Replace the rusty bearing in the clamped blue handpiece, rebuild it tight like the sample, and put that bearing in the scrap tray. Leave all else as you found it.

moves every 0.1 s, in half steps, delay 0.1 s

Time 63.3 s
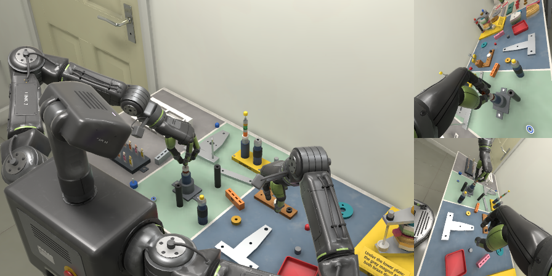C539 R532731474500600500461500592016t515525625i515568626m506543574r490540566l479539560e551709384 L477750536506600500400506503001t515462624i523450625m506441626r490457556l478458551e378684557

L500498500500444500500t500488496i499503499m499511495
L501496498500454500500
L499494497501474498500
Lt500490497i499502499m500510496
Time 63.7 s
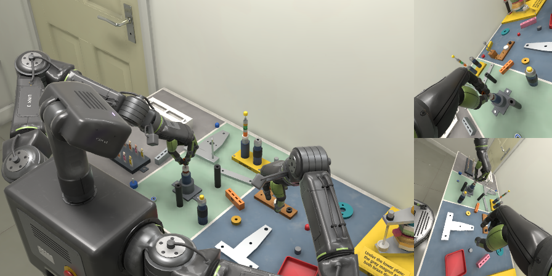C539 R532731474500600499461500592016t515525625i515568626m506543574r490540566l479539560e551709384 L477750536506600502407507465000t515461624i523450625m505442625r490457556l478458550e382688558

L496500499t499493497i500501499m501509496
hold
Lm500509496
Li500499500
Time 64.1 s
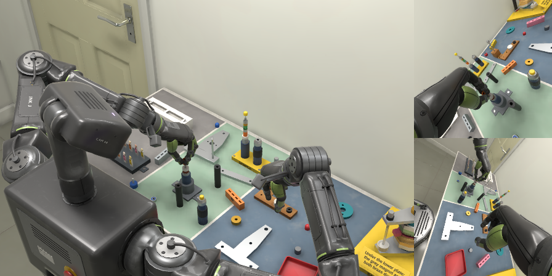C539 R532731474500600500461500592016t515525625i515568626m506543574r490540566l479539560e551709384 L477750536507600503408507461001t515462624i523451624m507441626r490457556l478458550e382688558

L498496499
L498492499
L498490499
hold
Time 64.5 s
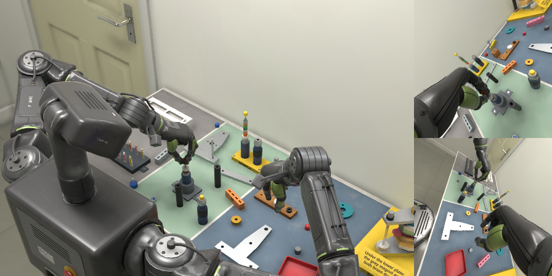C539 R532731474500600500461500592016t515525625i515568626m506543574r490540566l479539560e551709384 L477750536507600503408507461001t515462623i524450624m506442626r490457556l478458550e382688558

hold
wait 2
L498496499
hold
hold
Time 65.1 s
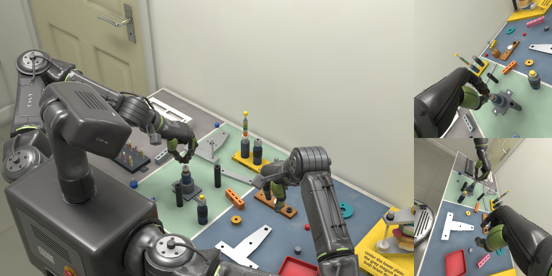C539 R532731474500600500461500592016t515525625i515568626m506543574r490540566l479539560e551709384 L477749536506600503408507461001t515462623i524450624m506441626r490457556l478458550e382687558

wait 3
L498498508502500501500
L496498520
L494498540504500501500
L493500556505500504500
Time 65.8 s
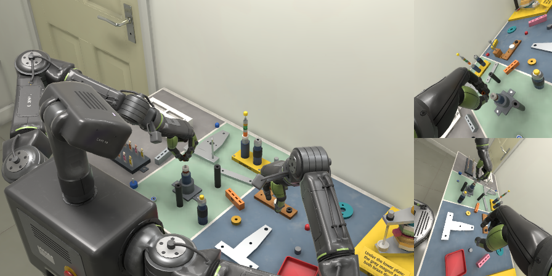C539 R532731474500600500461500592016t515525625i515568626m506543574r490540566l479539560e551709384 L477749539506600504408507462001t515462623i524450624m506442626r490457556l478458550e381687558

L492504571507500504500t500493498m500510495
L492510579510500503500
L492526565510500503500t500492498
L494546544510500503500t500490497i500501500
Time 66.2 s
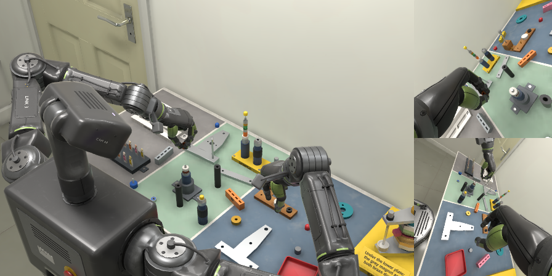C539 R532731474500600500461500592016t515525625i515568626m506543574r490540566l479539560e551709384 L476751555503599509408507462001t515462624i524450624m506442625r490457556l478458550e378689558

L497568522511500504500t501488497m500511495
L498584506511500504500t500490497e522534511
L498582499508500502500t500492497i499500500m499509496e522532509
L499566497504500501500
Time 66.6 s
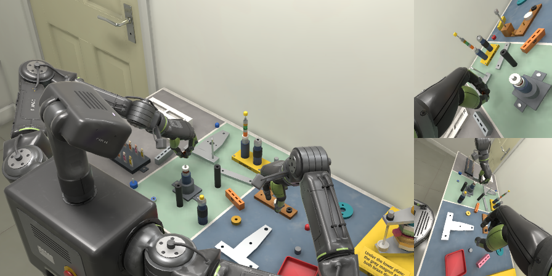C539 R532731474500600499461500592016t515525625i515568626m506543574r490540566l479539560e551709384 L476766560500599516407507463001t515461624i524450625m507442626r490457556l478458550e380696560

L497546497502500501500t500492497
L496528499t500493498
L498510499
hold
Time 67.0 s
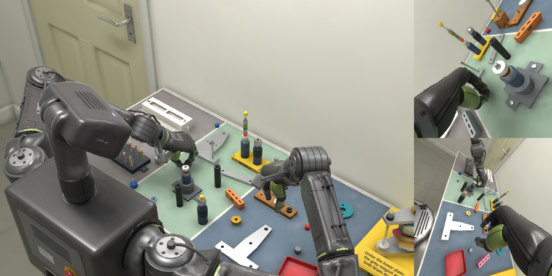C539 R532731474500600500461500592016t515525625i515568626m506543574r490540566l479539560e551709384 L476776560500598518407507463001t515461624i523450625m505442626r490457556l478458550e383701561

hold
L498498499
hold
L498502499
L498504499
L498504499
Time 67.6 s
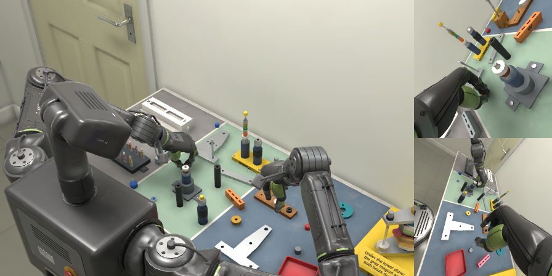C539 R532731474500600500461500592016t515525625i515568626m506543574r490540566l479539560e551709384 L476776560500598518407507463001t515462624i523450625m505442626r490457556l478458550e383702561

L498504499
L498504499
L498504499t499493498
L498498499t499491497m500510495
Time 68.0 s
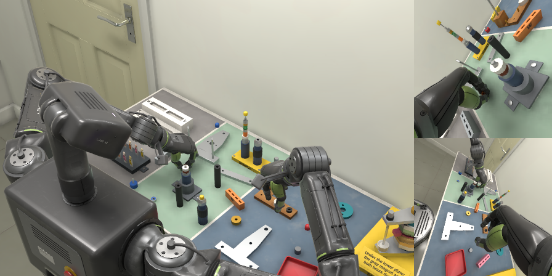C539 R532731474500600500461500592016t515525625i515568626m506543574r490540566l479539560e551709384 L476777560500598518407507463001t515462624i523450625m505442625r490457556l478458550e383702561

hold
hold
hold
hold
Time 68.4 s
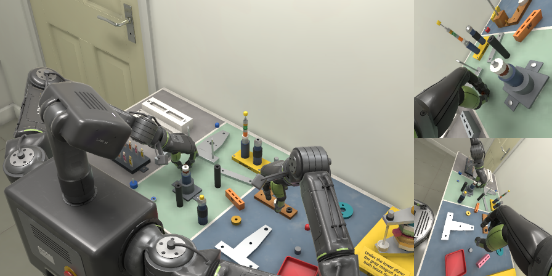C539 R532731474500600500461500592016t515525625i515568626m506543574r490540566l479539560e551709384 L476777560500598518407507463001t515461624i523450625m505442625r490457556l478458550e383702561

hold
Lt499494498m500506497
Lt500499500m500502500
Lt500502500i500498500m500499500
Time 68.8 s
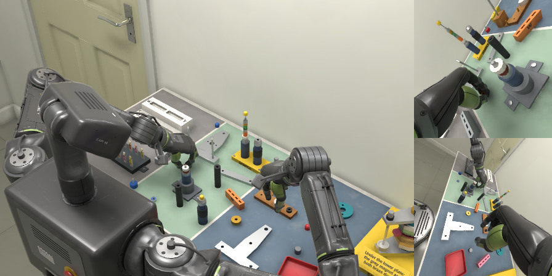C539 R532731474500600500461500592016t515525625i515568626m506543574r490540566l479539560e551709384 L476777560500598518407507463001t515462624i523450625m505442625r490457556l478458550e383702561

Lt500504500i500496500m500497500
Lt500507500i500490500m500494499r500500501l500500501
Lt500509500i501483501m501491499r500500503l501502504
Li501482500m501492499r500501504l501503504
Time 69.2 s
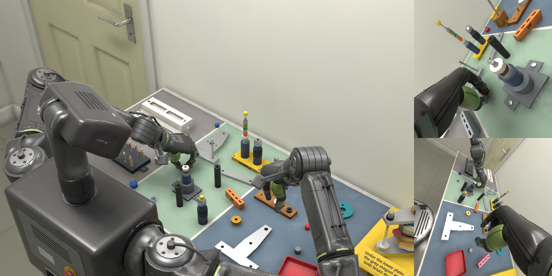C539 R532731474500600500461500592016t515525625i515568626m506543574r490540566l479539560e551709384 L476777560500598518407507463009t515466624i523447624m505437626r490457556l478458551e383702561

Li500490500m501497499r500502507l501501503
Li500499500m501502500l500500502
Li500503501r500499503l500500502
Lm500503501r500500502
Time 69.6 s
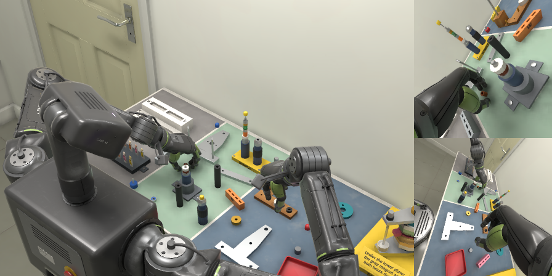C539 R532731474500600500461500592016t515525625i515568626m506543574r490540566l479539560e551709384 L476777560500598518407507463026t515472624i524431625m506431625r490459563l478460555e383702561

Ll500500502
Li500501500m500501500
L499496497r500501501l501500502
L499488497
L498474499
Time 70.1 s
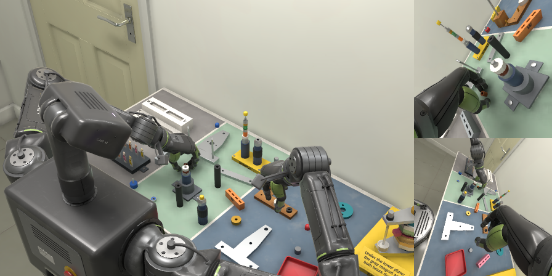C539 R532731474500600500461500592016t515525625i515568626m506543574r490540566l479539560e551709384 L476777560500598518407507463023t515473624i524434626m506434625r490459565l478460558e383702561

L498454499l500500501
L500434500
L500418500
L499410496e487448489
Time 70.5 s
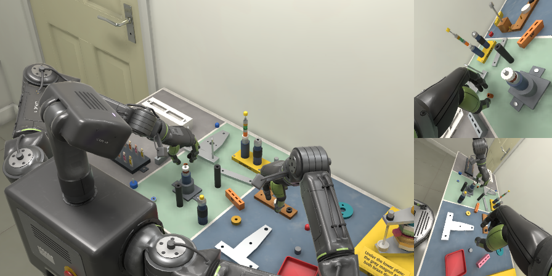C539 R532731474500600500461500592016t515525625i515568626m506543574r490540566l479539560e551709384 L476768560500598518407507463023t515473624i524434626m506434625r490460566l479461559e381698560

L500410485
L502424473498500499500
L504446455490500499500
L505466439483500501500
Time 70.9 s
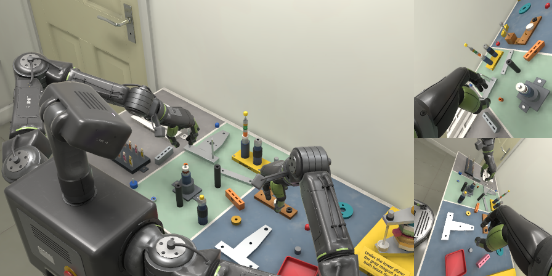C539 R532731474500600500461500592016t515525625i515568626m506543574r490540566l479539560e551709384 L476750557500598517407507463023t515473624i524434626m506434625r490460566l479461559e379689558

L506482428481500500500
L506494427481500500500
L502506440485498500500e521492500
L501512458490498499500
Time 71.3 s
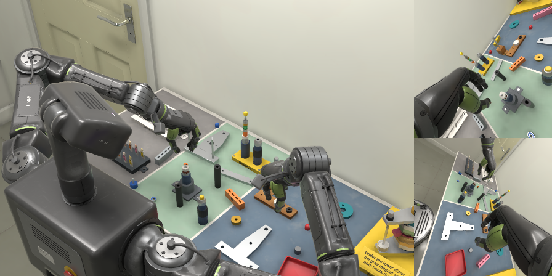C539 R532731474500600499461500592016t515525625i515568626m506543574r490540566l479539560e551709384 L477746542500600505407502462023t515473624i524434626m506434625r490460566l479461559e383686558

L500516479
L499516491
L497508497
hold
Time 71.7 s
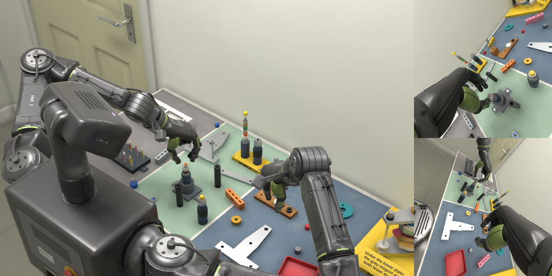C539 R532731474500600500461500592016t515525625i515568626m506543574r490540566l479539560e551709384 L478749536500600500408500461023t515473624i524434626m506434625r490460566l479461559e385686558

hold
L497498501
hold
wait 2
L496506501501500496500t500502500i500497500m500497500
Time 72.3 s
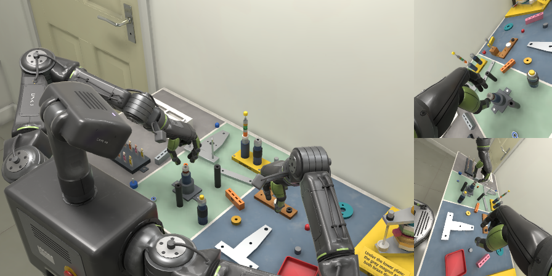C539 R532731474500600500461500592016t515525625i515568626m506543574r490540566l479539560e551709384 L477749536500600500408500461023t515473624i524434626m506434625r490460566l479461559e385686558

L496514501504500493500
L496522501505500491500i500498500
L496528501502502492500
L496528499501500496500
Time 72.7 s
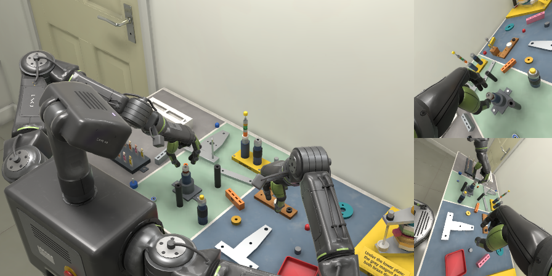C539 R532731474500600500461500592016t515525625i515568626m506543574r490540566l479539560e551709384 L477752537504600502408505461028t514474624i524431626m506431625r490460566l479461559e384689559

L496522499
hold
hold
L498498499
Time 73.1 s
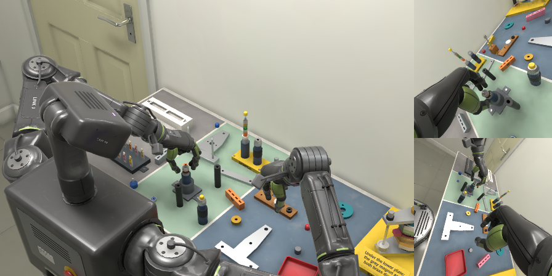C539 R532731474500600500461500592016t515525625i515568626m506543574r490540566l479539560e551709384 L477757537506600503408506461028t514474624i524431626m506431625r490460566l479461559e384693560

Lt501495500i500506500m500505500
hold
Li500506500m500505500
Lt500497500i500506500m500505500
Lt500497500i500506500m500505500
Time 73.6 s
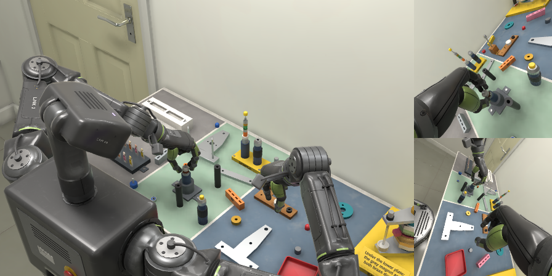C539 R532731474500600500461500592016t515525625i515568626m506543574r490540566l479539560e551709384 L477757537506600503408506461018t515470624i524437626m506436625r490460566l479461559e384693560

Lt500497500i500506500m500505500
Lt500497500i500501499m500503500
Lt500496499i499505498m500502499
Lt501486496i498509497m499506497r500499498l500500498
Lt502483494i498511497m499509496r500500497
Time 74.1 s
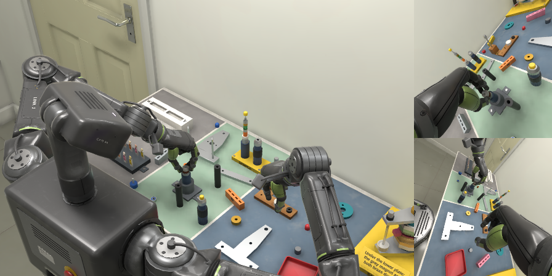C539 R532731474500600500461500592016t515525625i515568626m506543574r490540566l479539560e551709384 L477757537506600503408506461012t515468624i524441626m506440626r490460566l479461559e384693560

Lr500500497l501500497
Lt502484494i497511496m500509496r500500497
Lr500500497l501499498
Li497512496r500500497l501499498
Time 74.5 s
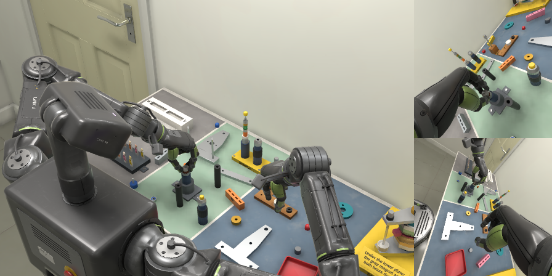C539 R532731474500600500461500592016t515525625i515568626m506543574r490540566l479539560e551709384 L477757537506600503408506461009t515466624i524442626m506441625r490460562l479460556e384693560

Lr500500497l500500498
Ll500500498
Li498511496r500499497l500500498
hold
L496494499t501484495l500499498
L496492499
